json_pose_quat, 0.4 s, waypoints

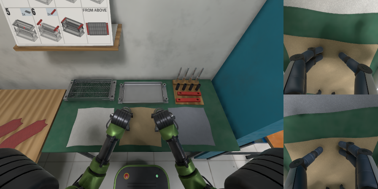R 403 -100 818, -2 0 -100, -100 2 2, 40, tips 0 -29 146, 12 28 146, -12 28 146. L 409 90 818, -1 0 -100, 100 -3 -1, 39, tips 0 29 146, 12 -28 147, -12 -28 147. Base. Head 0 55. Camera 104 0 1573, 57 0 -82, 0 -100 0
{"right": {"position": [0.403, -0.100, 0.818], "rotation": [0.007, 0.698, -0.716, -0.005], "gripper": 0.040, "thumb": [0.000, -0.029, 0.146], "index": [0.012, 0.028, 0.146], "middle": [-0.012, 0.028, 0.146]}, "left": {"position": [0.409, 0.090, 0.818], "rotation": [0.005, -0.717, -0.697, 0.004], "gripper": 0.039, "thumb": [0.000, 0.029, 0.146], "index": [0.012, -0.028, 0.147], "middle": [-0.012, -0.028, 0.147]}, "base": [0.000, 0.000, 0.000], "head": [-0.001, 0.959]}

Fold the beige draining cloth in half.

{"right": {"position": [0.401, -0.100, 0.814], "index": [0.012, 0.027, 0.146], "middle": [-0.012, 0.027, 0.146]}, "left": {"position": [0.409, 0.090, 0.814], "thumb": [0.000, 0.028, 0.146]}}
